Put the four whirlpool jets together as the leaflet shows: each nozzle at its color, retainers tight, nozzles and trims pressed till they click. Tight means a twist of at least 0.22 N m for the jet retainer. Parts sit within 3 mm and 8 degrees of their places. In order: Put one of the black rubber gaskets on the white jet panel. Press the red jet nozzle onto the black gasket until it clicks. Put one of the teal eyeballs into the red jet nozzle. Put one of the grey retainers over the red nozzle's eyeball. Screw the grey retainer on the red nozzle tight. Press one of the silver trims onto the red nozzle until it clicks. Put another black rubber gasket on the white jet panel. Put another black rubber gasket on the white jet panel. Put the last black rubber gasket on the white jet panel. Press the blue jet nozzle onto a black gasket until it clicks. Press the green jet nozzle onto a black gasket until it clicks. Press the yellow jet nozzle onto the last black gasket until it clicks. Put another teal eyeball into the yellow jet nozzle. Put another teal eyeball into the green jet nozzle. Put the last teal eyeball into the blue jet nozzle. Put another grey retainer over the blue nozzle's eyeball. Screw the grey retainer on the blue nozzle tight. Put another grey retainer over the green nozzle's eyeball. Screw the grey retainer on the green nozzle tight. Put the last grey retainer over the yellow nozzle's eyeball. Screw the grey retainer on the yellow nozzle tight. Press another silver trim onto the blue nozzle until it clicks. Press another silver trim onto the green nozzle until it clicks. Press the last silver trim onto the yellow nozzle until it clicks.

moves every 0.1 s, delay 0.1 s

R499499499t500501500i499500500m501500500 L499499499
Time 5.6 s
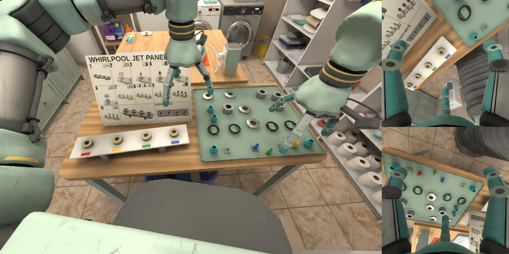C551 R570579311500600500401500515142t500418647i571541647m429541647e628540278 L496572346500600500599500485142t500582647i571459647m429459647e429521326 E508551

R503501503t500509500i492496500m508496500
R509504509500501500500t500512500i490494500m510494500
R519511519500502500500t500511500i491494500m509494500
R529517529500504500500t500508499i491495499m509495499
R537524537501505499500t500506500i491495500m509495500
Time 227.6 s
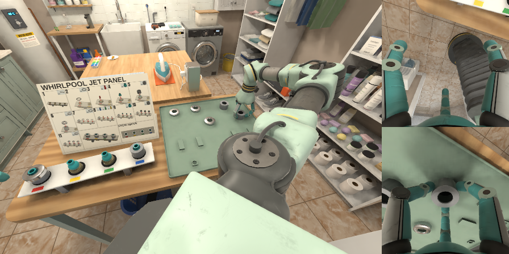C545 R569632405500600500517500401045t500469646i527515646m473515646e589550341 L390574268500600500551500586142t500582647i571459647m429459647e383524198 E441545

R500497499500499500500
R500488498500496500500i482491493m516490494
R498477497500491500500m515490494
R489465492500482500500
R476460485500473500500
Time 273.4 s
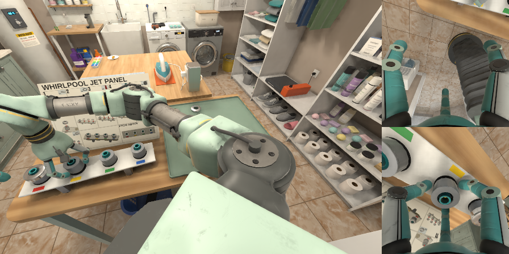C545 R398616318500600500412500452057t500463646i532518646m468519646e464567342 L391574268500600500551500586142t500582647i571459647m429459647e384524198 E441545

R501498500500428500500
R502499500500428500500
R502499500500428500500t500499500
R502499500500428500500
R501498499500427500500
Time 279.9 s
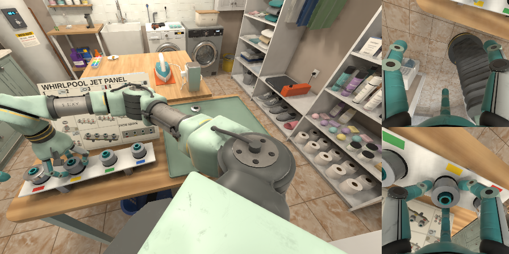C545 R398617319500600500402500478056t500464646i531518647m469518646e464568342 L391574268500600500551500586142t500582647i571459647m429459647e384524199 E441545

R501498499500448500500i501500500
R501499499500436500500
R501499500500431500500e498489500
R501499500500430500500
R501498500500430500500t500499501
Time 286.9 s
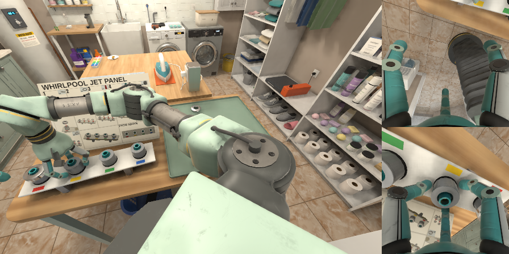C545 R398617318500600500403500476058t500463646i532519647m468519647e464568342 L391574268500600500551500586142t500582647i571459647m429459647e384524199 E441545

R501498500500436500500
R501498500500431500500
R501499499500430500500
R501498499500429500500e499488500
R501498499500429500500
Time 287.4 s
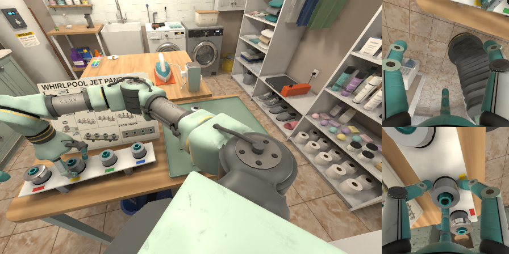C545 R398617318500600500453500412058t500463646i532519647m468519647e464562344 L391574268500600500551500586142t500582647i571459647m429459647e384524199 E441545

R501498500500429500500
R501499500500429500500
R501498500500429500500
R501499499500429500500
R501498499500430500500
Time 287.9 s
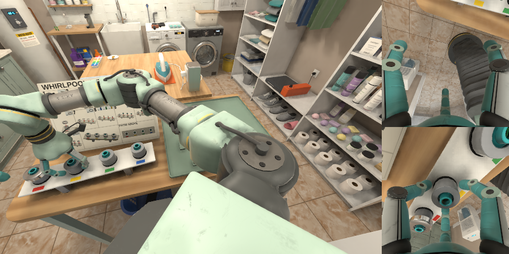C545 R398617319501600500548500412058t500463646i532519647m468519647e464556344 L391574268500600500551500586142t500582647i571459647m429459647e384524199 E441545

R501499499500430500500
R501498500500429500500
R501499500500429500500
R501498500499429500500
R502499499499429500500
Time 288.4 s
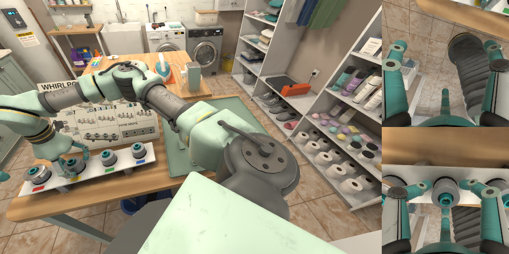C545 R398617319500600501600500493058t500463646i532519647m468519647e463550344 L391574268500600500551500586142t500582647i571459647m429459647e384524199 E441545

R502498499500429500500
R502499499500429500500
R501498500500429500500e497496497
R501498499500430500500
R501499500500430500500
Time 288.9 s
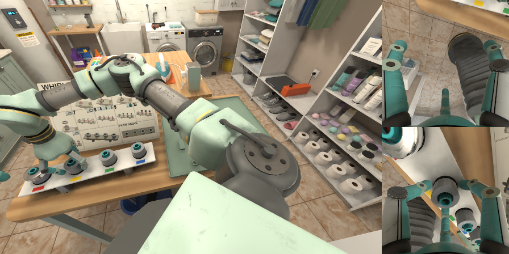C545 R398617319500600500552500585058t500463646i532519647m468519647e463546343 L391574268500600500551500586142t500582647i571459647m429459647e384524199 E441545

R501499499500429500500
R501499499500429500500
R501498499500429500500
R501498499500429500500t500505500i495497500m504497500
R501499499500429500500
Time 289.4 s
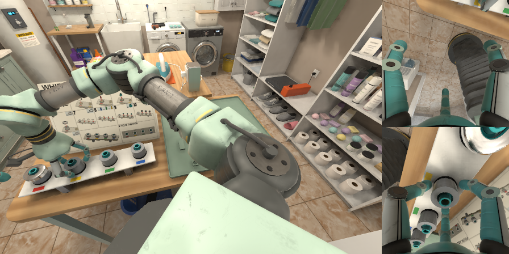C545 R398617319500600500467500594058t500463646i532519647m468519647e463543342 L391574268500600500551500586142t500582647i571459647m429459647e384524199 E441545

R501498500500441500500t500505500i495497500m504497500
R501499500500462500500t500505500i495497500m504498500
Rt500499500i495497500m504498500
Rt500501499i498499499m502500499
Rt500507498i492495497m508496497
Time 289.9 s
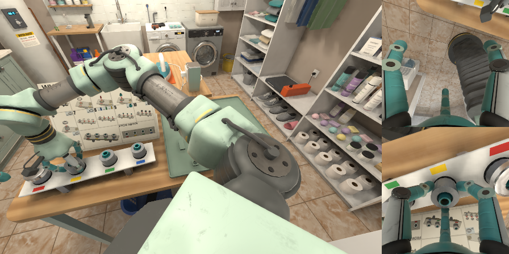C545 R398617319500600500413500549047t500468647i526516647m473515647e463541342 L391574268500600500551500586142t500582647i571459647m429459647e384524199 E441545

Rt500514496i486491494m514493495
R502499499500503500500t500516495i482489492m518490493
R502498499500522500500
R501498499500543500500i482489492
R501498499500559500500m516490493
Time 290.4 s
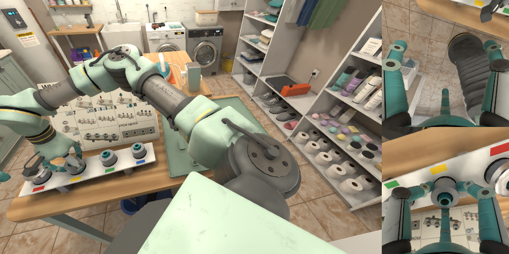C545 R398617319500600500415500553044t500469646i526515647m475515646e463541342 L391574268500600500551500586142t500582647i571459647m429459647e384524199 E441545

R501498499500567500500
R501498499500569500500
R501498499500570500500
R501498499500570500500e500512501
R501499499500570500500
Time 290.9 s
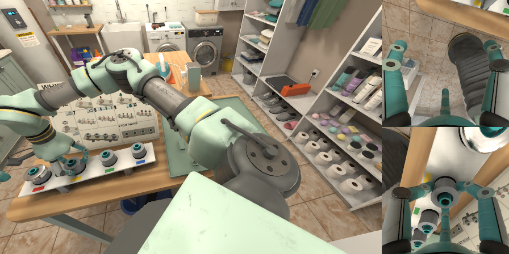C545 R398617318500600500487500599044t500469646i526515647m474515646e463543342 L391574268500600500551500586142t500582647i571459647m429459647e384524198 E441545

R501499499500570500500
R501498499501571500500
R501498499501571500500
R501498499501571500500
R500498500500570501500m516489493
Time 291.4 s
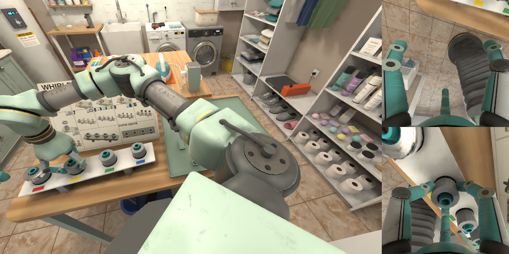C545 R398617318500600500576500565044t500470646i526515647m474515646e463547343 L391574268500600500551500586142t500582647i571459647m429459647e384524198 E441545

R500498500500570501500
R501498500500570500500e499516500
R501498500500570500500
R500499500500570500500
R500498500501570500500
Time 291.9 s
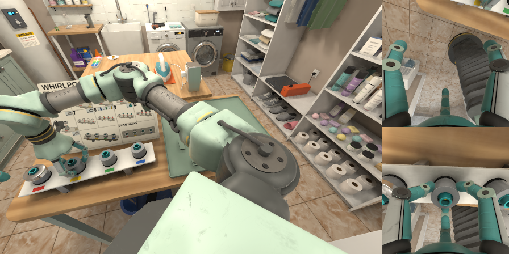C545 R398617318500600500596500473044t500470646i525515647m474515646e464552344 L391574268500600500551500586142t500582647i571459647m429459647e384524199 E441545

R501498500501571500500
R501498500501568500500
R501498500500556500500
R501498500500542500500
R501498500500532500500m515487493
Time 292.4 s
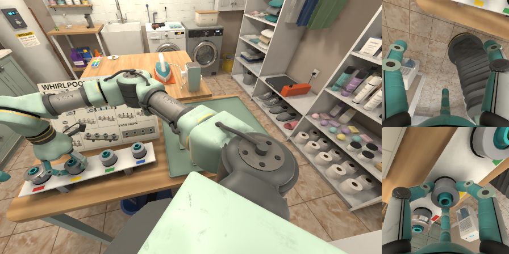C545 R398617318500600500535500406044t500470646i526515647m475516646e464557344 L391574268500600500551500586142t500582647i571459647m429459647e384524199 E441545

R501498500500527500500
R501498500500525500500i480492492m513485493
R502498500500524500500i478494492m511484493
R502498500500520500500
R501499499500496500500i477497491m509481493
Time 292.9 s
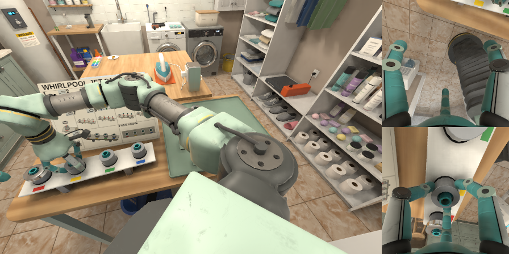C545 R398618318500600500496500400044t500470646i528511647m478518646e464559344 L391574268500600500551500586142t500582647i571459647m429459647e384524199 E441545

hold
Ri475499491m508479493
hold
R500498500
Rt500509497i487496496m510490496
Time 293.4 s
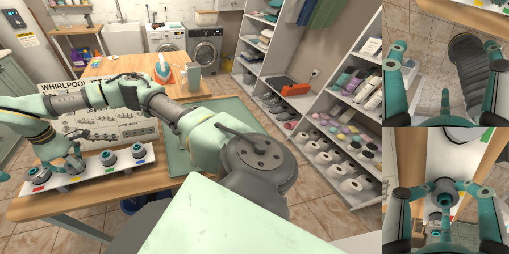C545 R398618318500600500500500400044t500470646i526513646m475516646e464559344 L391574268500600500551500586142t500582647i571459647m429459647e384524199 E441545

R500497500t500502499i497499499m502497499
Rt500499500i501500500m499500500
Rt500498500i501501500m498500500
R501497499500500501500t500497500i502502500m497501500
Rt500495500i504504500m495502500
R501495499t500494500i506506499m493502500
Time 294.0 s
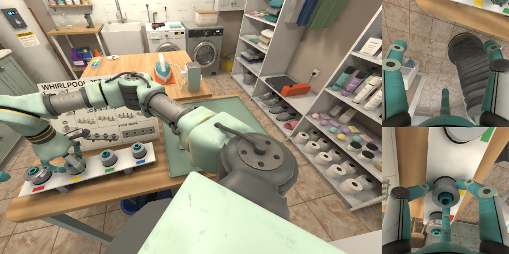C545 R398617318500600500500500400049t500467646i530514647m473518646e464559344 L391574268500600500551500586142t500582647i571459647m429459647e384524199 E441545

R501487499t500495500i504505500
R503475501t500496500i503504500m495501500
R509462505500501500500t500494500i504503500m495503500
R518457512m496502500
R533465524500502500500
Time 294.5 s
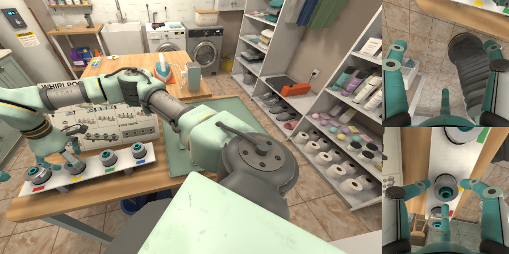C545 R399611319499600500500500400066t500459646i535520647m465520646e465554345 L391574268500600500551500586142t500582647i571459647m429459647e384524199 E441545

R546478535500503500500
R555489541500504499500
R559494542500504499500
R561495540500504499500
R562496538500504500500
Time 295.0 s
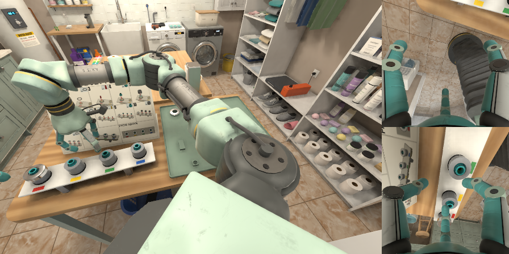C545 R415602332500600500496500400071t500456646i538522646m463522646e482549357 L391574268500600500551500586142t500582647i571459647m429459647e384524198 E441545

R563496536500504500500
R563497535500504500500
R564497533500504499500
R565498531500504499500
R566500529500504499500
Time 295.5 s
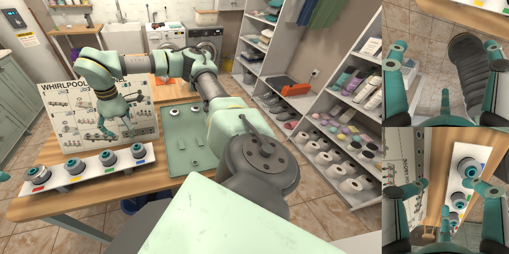C545 R441601347499600500490500400071t500456646i538522646m463522646e509549366 L391574268500600500551500586142t500582647i571459647m429459647e384524198 E441545

R567503527500504499500
R567506526500504500500
R566509528500503500500
R563511532500503500500
R558512538500504499500
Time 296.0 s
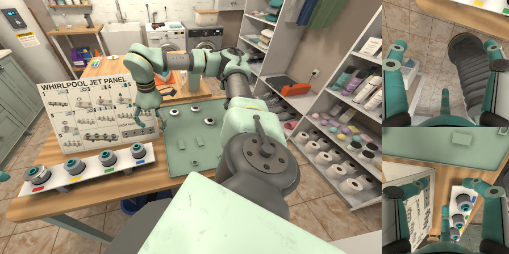C545 R470603361499600500484500401071t500456646i538522646m463522646e543551366 L391574268500600500551500586142t500582647i571459647m429459647e384524198 E441545

R551512546500504499500
R543513553500504499500
R537513558501504500500
R532514561501504500500
R531514562501504500500
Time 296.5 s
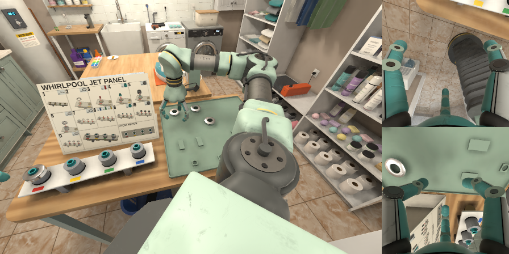C545 R487608378500600499480499402071t500456646i538522646m463522646e556553362 L391574268500600500551500586142t500582647i571459647m429459647e383524198 E441545

R530514563501504500500
R530514563501504500500
R530515562501504500500
R530515559501504499500
R528514553501504499500
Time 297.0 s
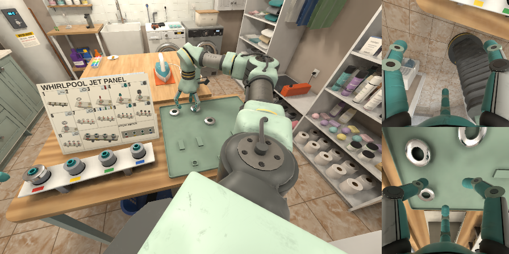C545 R500615404499600499474499403071t500456646i538522646m463522646e556554362 L391574268500600500551500586142t500582647i571459647m429459647e383524198 E441545

R523510542
R516507529501502500500
R509503516
hold
hold
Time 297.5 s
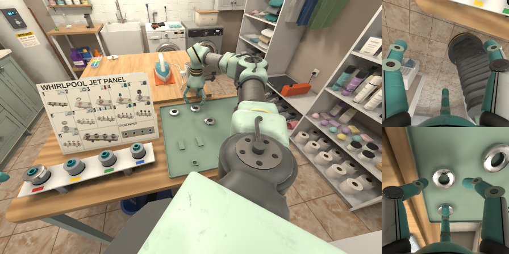C545 R508620421500600499471499404071t500456646i538522646m463522646e550555364 L391574268500600500551500586142t500582647i571459647m429459647e383524198 E441545

hold
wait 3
R499498498
hold
hold
hold
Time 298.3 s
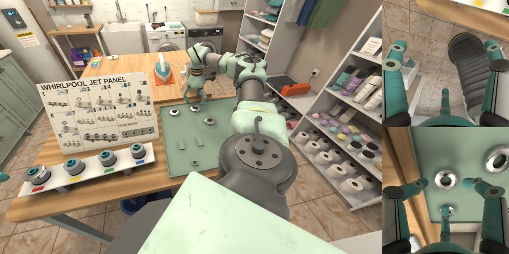C545 R509620422500600500470500404071t500456646i538522646m463522646e550555364 L391574268500600500551500586142t500582647i571459647m429459647e383524198 E441545

R500510497
R501522497501500500500
R501531497
R501532498t500504500i496498500m503498500
R500525498t500505500m504498500
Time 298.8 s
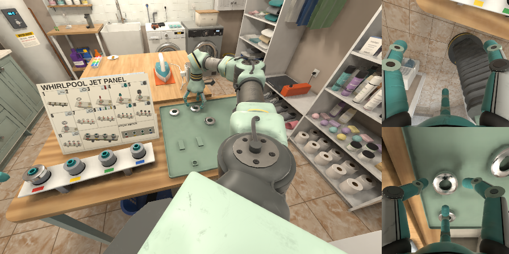C545 R508627421500600500470500404071t500456646i538522646m463522646e549557364 L391574268500600500551500586142t500582647i571459647m429459647e383524198 E441545

R500517498t500505500i496498500m504498500
R501509498t500505500i496498500m504498500
R501504498t500505500i496498500m504498500
R501501498t500505500i496498500m504497500
Rt500499500i500499500m504497500
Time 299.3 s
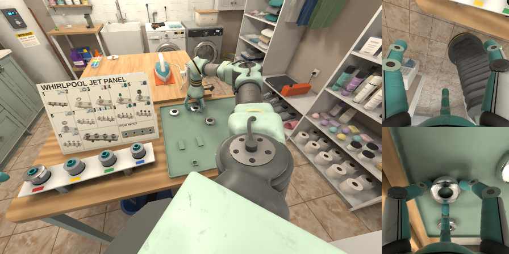C545 R508634421500600500470500404058t500463647i532519647m468519646e548560364 L391574268500600500551500586142t500582647i571459647m429459647e383524198 E441545

Rt500503499i497498499m503498499
Rt500510498i488493497m511494497
Rt500517495i481489493m518490493
Rt500518494i479487492m520489492
R500494499
R501485499
R498473494t500516495i479486492
R493461485
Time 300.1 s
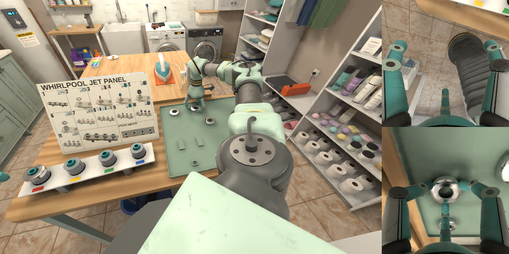C545 R509633421500600500470500404053t500466646i531519646m471517646e549559364 L391574268500600500551500586142t500582647i571459647m429459647e383524198 E441545

R486458471
R478463457
R473471447
R471477441
R471480438
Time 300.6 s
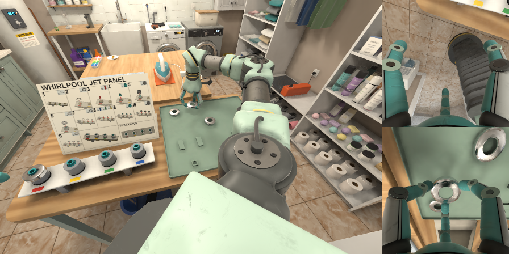C545 R502619410500600501470501404053t500466646i531519646m471517646e555555362 L391574268500600500551500586142t500582647i571459647m429459647e383524198 E441545

R473481437
R474481436
R475482435e495495502 Le500501501
R473483436i480485492m519491493
R469484438
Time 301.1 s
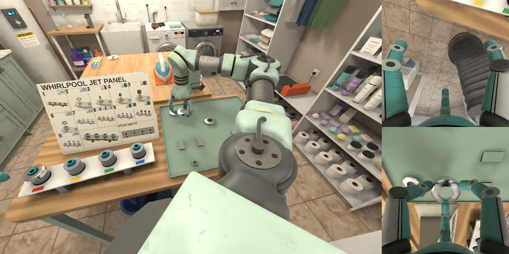C545 R491612385500600501470501405053t500466646i531519646m471516646e558554362 L391574268500600500551500586142t500582647i571459647m429459647e383524198 E441545

R464486441
R458487445
R453488449
R450488451
R449491451i478488491m517489493e438498508
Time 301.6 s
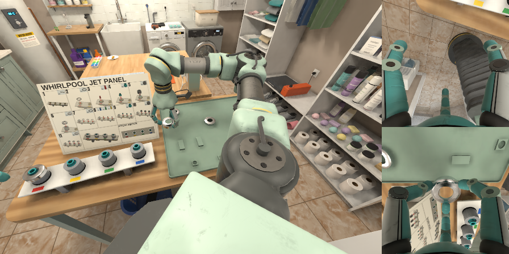C545 R475606363500600501470501405053t500466646i532517646m472518646e546553365 L391574268500600500551500586142t500582647i571459647m429459647e384524198 E441545

R450494451e435497505
R452499451
R455502452
R461504457
R470503465
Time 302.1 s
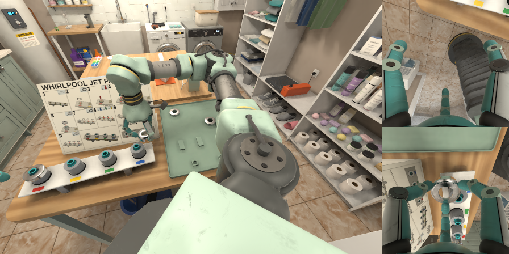C545 R455605344500600501470501405053t500466646i531518646m472517646e521552368 L391574268500600500551500586142t500582647i571459647m429459647e384524198 E441545

R480502476
hold
hold
hold
hold
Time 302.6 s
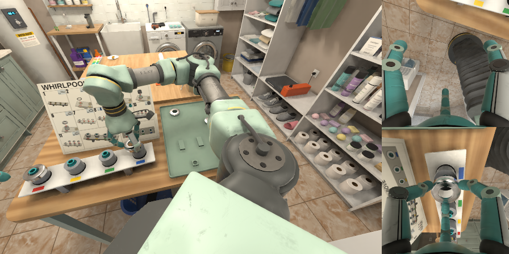C545 R447606334500600500470500405053t500466646i531518646m472517646e509553366 L391574268500600500551500586142t500582647i571459647m429459647e384524199 E441545

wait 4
R501499499
hold
hold
R502499499
R504500499
R506500500
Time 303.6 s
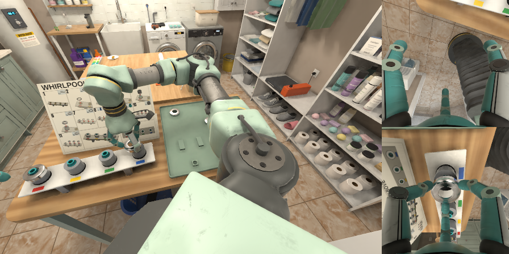C545 R447607335500600500470500404053t500466646i531518646m472517646e509554366 L391574268500600500551500586142t500582647i571459647m429459647e384524198 E441545

R507500500
R508501501
R506502500
R504504500
R502505499
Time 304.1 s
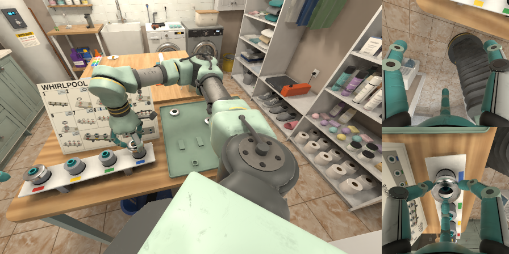C545 R449607335500600500470500404053t500466646i531518646m472517646e512554367 L391574268500600500551500586142t500582647i571459647m429459647e384524198 E441545

R501506499
R501506498
R500506498
R500506498
R500506499
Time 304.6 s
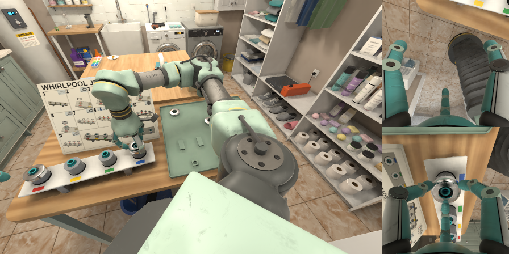C545 R450610335500600500470500405053t500466646i531518646m472517646e512556367 L391574268500600500551500586142t500582647i571459647m429459647e384524198 E441545

R500506499
R501506499
R501505499
R501505499
hold
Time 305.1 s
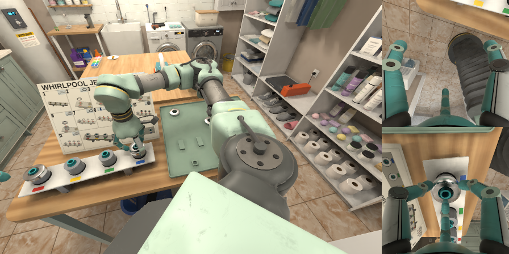C545 R450613335500600500470500404053t500466646i531518646m472517646e512557367 L391574268500600500551500586142t500582647i571459647m429459647e384524199 E441545

R501501498t501516495i480487492m517490494
R501499498
R501498498
Rt501516495i479486492
hold
